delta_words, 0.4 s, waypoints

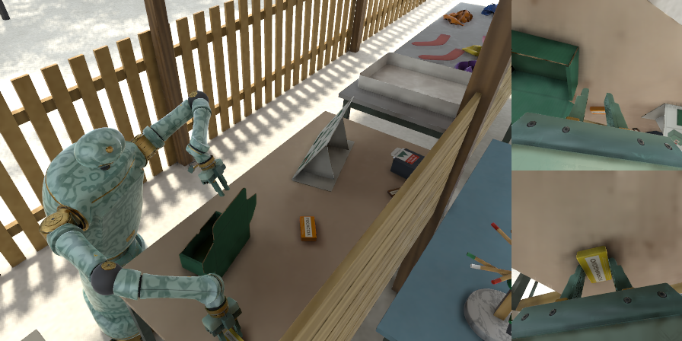R -105 1163 553, 29 91 -30, 72 0 69, 43. L -158 1037 1101, 42 87 -24, 48 1 88, 30. Base. Camera 1178, -2 65 76, 100 3 0

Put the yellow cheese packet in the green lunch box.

R left 4 up 50 away 4 close 2 L right 0 tipaway 0 B500500500
